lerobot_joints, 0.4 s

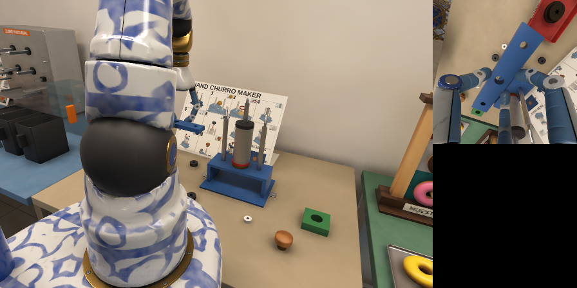R joints -17 16 7 113 -2 52 26, 429 158 249, -1 0 -100, 100 -1 -1, 38, tips 0 -31 146, 23 13 145, -21 12 146. Torso joints 579. Base. Camera -162 -204 511, 83 34 -44, 40 -91 5
{"j1.pos": -17.3, "j2.pos": 15.9, "j3.pos": 6.7, "j4.pos": 112.6, "j5.pos": -2.1, "j6.pos": 51.9, "j7.pos": 25.6, "grip.pos": 27, "thumb_x.pos": 0.0, "thumb_y.pos": -31.3, "thumb_z.pos": 146.5, "index_x.pos": 22.6, "index_y.pos": 13.3, "index_z.pos": 145.3, "middle_x.pos": -20.9, "middle_y.pos": 12.3, "middle_z.pos": 145.8, "t1.pos": 578.8, "forward.pos": 0.0, "left.pos": 0.0, "turn_left.pos": 0.0}

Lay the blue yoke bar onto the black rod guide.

{"j1.pos": -8.4, "j2.pos": 16.9, "j3.pos": 3.1, "j4.pos": 96.7, "j5.pos": -1.1, "j6.pos": 66.9, "j7.pos": 12.4, "grip.pos": 17, "thumb_x.pos": 0.0, "thumb_y.pos": -25.2, "thumb_z.pos": 144.7, "index_x.pos": 22.7, "index_y.pos": 9.9, "index_z.pos": 144.7, "middle_x.pos": -20.5, "middle_y.pos": 7.9, "middle_z.pos": 144.8, "t1.pos": 578.9, "forward.pos": 0.1, "left.pos": 0.0, "turn_left.pos": 0.0}
